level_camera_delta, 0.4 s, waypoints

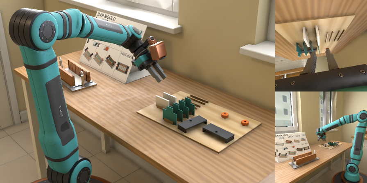R 81 658 1496, 59 69 -43, 60 -1 80, 28. Camera 1561, -1 43 90, 100 3 0

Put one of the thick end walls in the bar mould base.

R523533480498521500500
